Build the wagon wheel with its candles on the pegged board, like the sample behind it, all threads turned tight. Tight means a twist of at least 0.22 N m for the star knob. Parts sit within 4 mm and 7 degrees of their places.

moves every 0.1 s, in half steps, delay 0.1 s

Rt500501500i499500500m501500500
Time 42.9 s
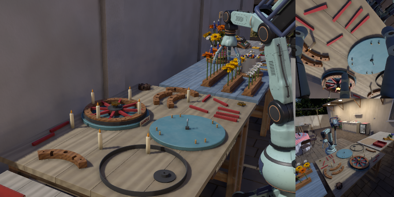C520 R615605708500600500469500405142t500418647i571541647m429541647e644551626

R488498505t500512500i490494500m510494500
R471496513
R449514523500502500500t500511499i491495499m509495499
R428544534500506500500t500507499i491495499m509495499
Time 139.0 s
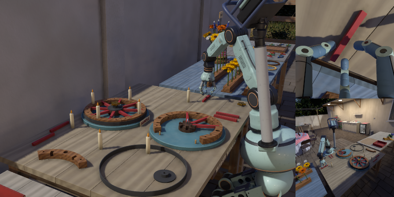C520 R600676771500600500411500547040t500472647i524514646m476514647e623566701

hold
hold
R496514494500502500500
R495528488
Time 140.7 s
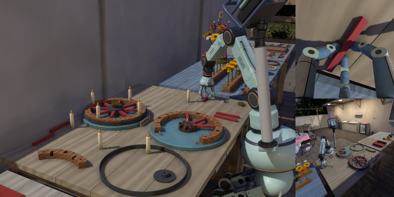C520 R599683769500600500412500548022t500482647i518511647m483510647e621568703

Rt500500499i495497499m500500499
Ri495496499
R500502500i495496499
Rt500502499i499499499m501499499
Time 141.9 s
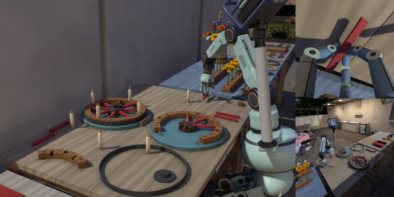C520 R598675761500600500410500544010t500483647i507508644m491508644e623561694

R476478391500480498500
R474486386498478498500i500492498m500493499
R476488385498476498500
R476488385498474498500
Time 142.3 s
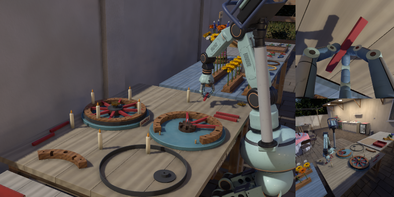C520 R592671737501600501404501528010t500482647i508507644m491507644e626554677

R474488384498472496500i501492498m499493499
R474488384498472496500
R474488384496470498500
R476488383496470498500t500512495i502492499m498493499
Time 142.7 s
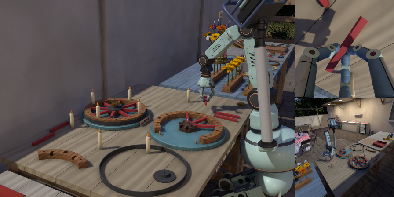C520 R587668712504600502400504507010t500482647i508507644m491507644e633549664

R476490383496468498500
R474490382496468498500
R474488384496468496500
R474488386496470496500
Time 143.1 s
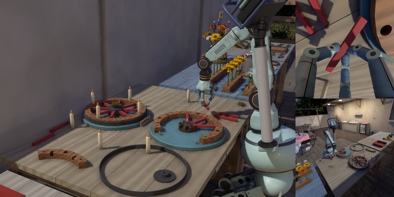C520 R582665686506600502402506483011t500482647i508506645m491507644e641548659

R474488386496470498500
R474488384494470498500
R474488382494470498500
R472488382494472498500
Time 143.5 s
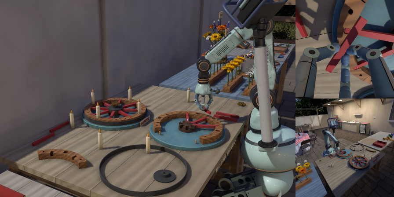C520 R577663662508600502408508462011t500482647i508506645m491507644e642548661

R472488382494474498500
R474488382496474496500
R474490382496476498500
R474496384496480498500
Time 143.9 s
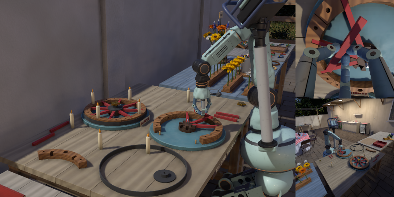C520 R572660637509600502417509445011t500482647i508506645m491507644e634549661

R474506386494482498500
R479522409496486498500
R487542445496492500500
R493540476496496500500
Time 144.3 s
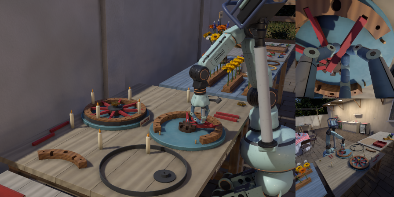C520 R568665618511599502423509436011t500482647i508506645m491507644e622552654

R496520492
hold
hold
hold
R500502502
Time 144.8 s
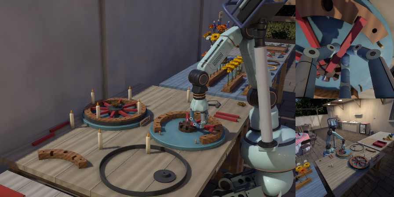C520 R568667617511599501424509436011t500482647i508506645m491507644e620552653

R500506502500498500500
R500508500
R502508500
R502508500
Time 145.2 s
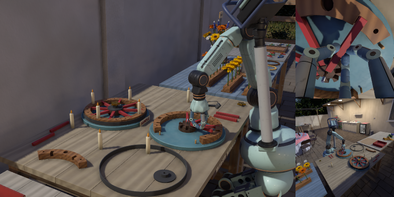C520 R568669617511599501424509435011t500482647i508506645m491507644e620552653

R498506500
R496506498
R496506498
R496506500
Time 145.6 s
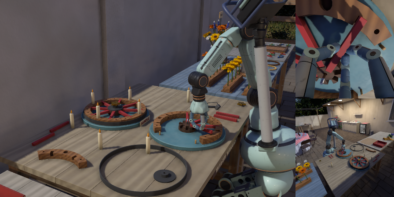C520 R567670617511599501424509435011t500481647i508506645m491507644e618553653

R496506502
R498506504
R500506504
R502506504
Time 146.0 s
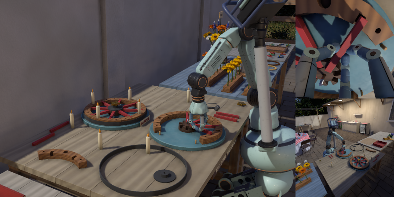C520 R567671618511599501424509435011t500481647i508506645m491506644e618553652

R504506504
R502508502502500500500
R502510500506500502500
R502512498508500506500
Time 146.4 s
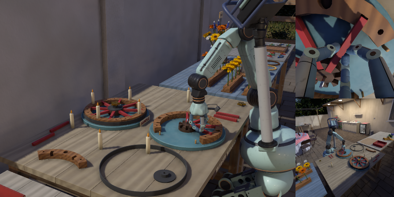C520 R567673618510599502424509435011t500482647i509506645m491507644e617554652

R502510496508498506500
R500506496506498504500
R500502498502500502500
hold
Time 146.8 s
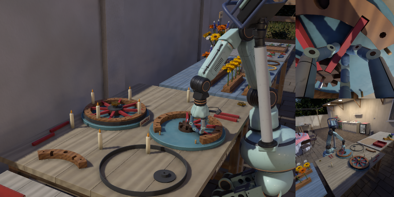C520 R568674617506600506424509435011t500481647i508506645m491507644e617554651

hold
Rt500507497i500496499m499497500
Rt500501500i500499500m500499500
R502500502t500498500i502501500m498501500
Rt500496500i504502500m496502500
Rt500492499i511505501m490505501
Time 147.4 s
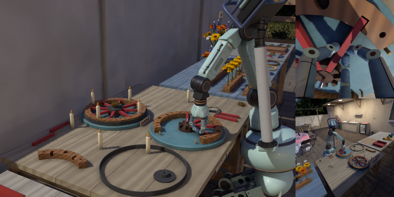C520 R568674618506600506424509435013t500480648i509508645m491508644e617554651

R502500502t500491499i516507501m485507501
Rt500495500m487505502
R502496502t500498499i508503501m493503501
R506474506500504500500i502501501m498501501
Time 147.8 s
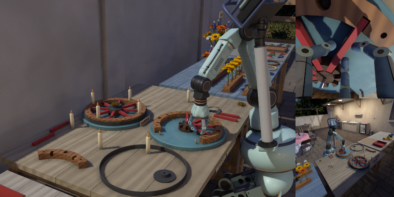C520 R568674618506600506424509435039t500471647i523514646m477514646e618553651

R511452517500508500500i500500501
R528446546502516502500
R546452577502524502500
R557462595502530502500
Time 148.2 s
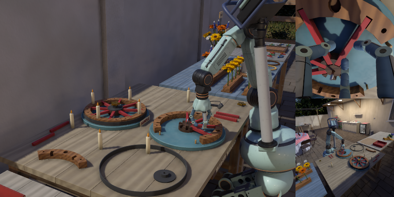C520 R572665625506600506419508442040t500472646i524514647m476514646e631549659

R563470601502532502500
R563474601502536502500
R563476601502540502500
R563478603504544502500
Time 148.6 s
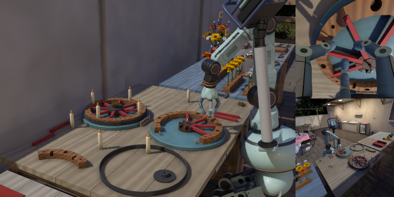C520 R585658647505600504407506465040t500471646i524514647m476514646e655547665

R561478603504546502500
R557476605504548502500
R553476605504548500500
R546476611504550500500
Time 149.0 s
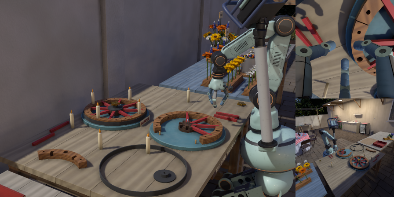C520 R598653669504600504400504499040t500471646i524514647m476514646e671548652

R540476614504550502500
R540478612504548502500
R540480610504546500500
R522482615504540500500
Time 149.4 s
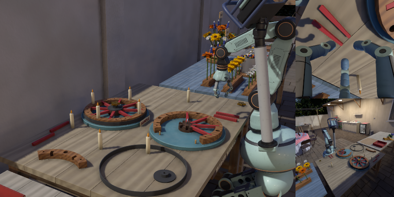C520 R607648693503600503406502534040t500471646i524514647m476514646e661548637

R502486620502534500500
R499488624502532500500
R512486623504532500500
R532486614504534502500
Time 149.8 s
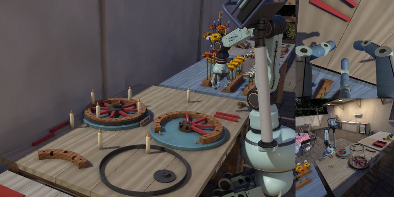C520 R609645718503600502418502558040t500471646i524514647m476514646e644547648

R553484601502538502500
R580482574502546502500
R604478548502552500500
R613474528502558500500
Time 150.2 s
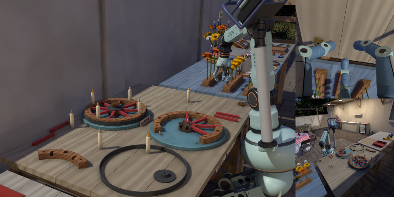C520 R620642735502600502436500577040t500471646i524514647m476514646e638548655

R613472526502564502500
R595474551502562502500
R576476582500556500500
R567478602498552500500
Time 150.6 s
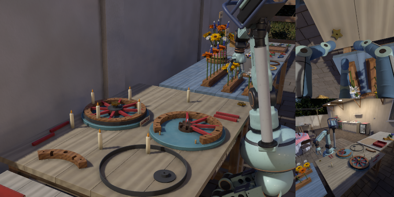C520 R645635745500600502481498598040t500471646i524514647m476514646e637549664

R563478605500548500500
R563476603500546500500
R563476601500544500500
R563478603502540500500
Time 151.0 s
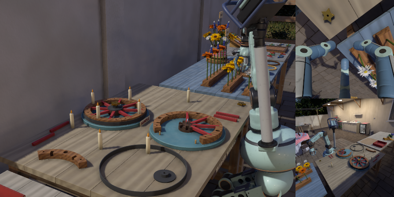C520 R658630768500600500517500599040t500471646i524514647m476514646e642553686

R563478605502538500500
R563476603500534500500
R561478601500530500500
R555480591502526500500
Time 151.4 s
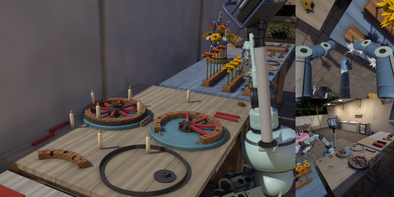C520 R672625790500600499543501590040t500471646i524514647m476514646e652565709

R544484574502520498500
R526490543
hold
R498498500502500500500
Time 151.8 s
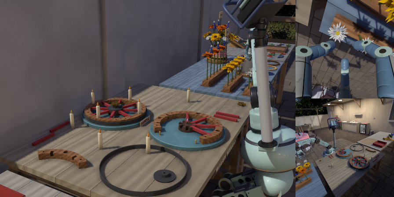C520 R680622803500600500553500585040t500471646i524514647m476514646e659575720

hold
hold
B500501500
R500500500 B500503500
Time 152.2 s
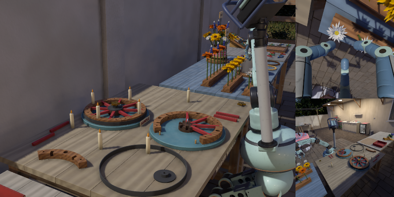C520 R679622803500600500553500585040t500471646i524514647m476514646e659574719

B500506500
B500509500
B500512500
B500514500
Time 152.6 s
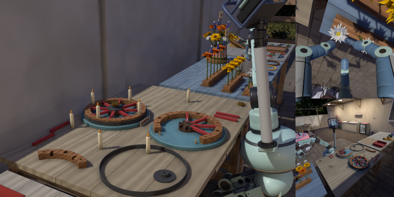C520 R678622800500600500553500585040t500471646i524514647m476514646e657574716

B500516499
B500519499
B501521500
B501523500
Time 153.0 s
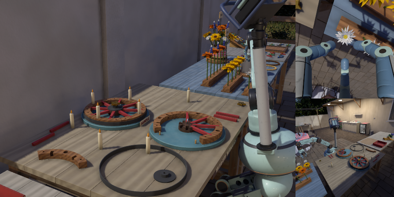C520 R675622794500600500553500585040t500471646i524514647m476514646e653574709

B500525499
B500527499
B500528500
B500530500
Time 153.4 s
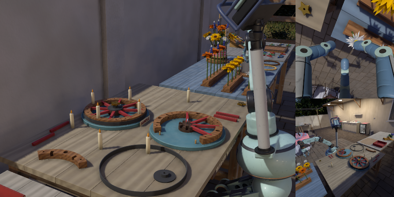C520 R670622784500600500554500584040t500471646i524514647m476514646e648574699

B501532499
B501534499
B500535499
B500536500
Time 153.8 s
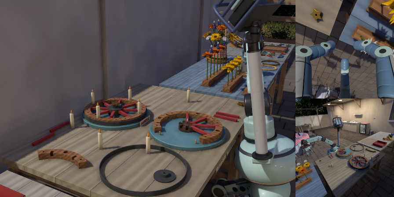C520 R663622771500600500554500584040t500471646i524514647m476514646e641574686

B500537500
B501538499
B501539499
B501539499
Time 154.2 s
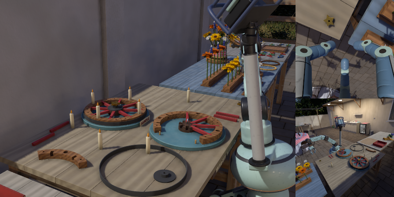C520 R655622757500600500554500584040t500471646i524514647m476514646e633574672

B500540499
B500540499
B500540499
B501540499
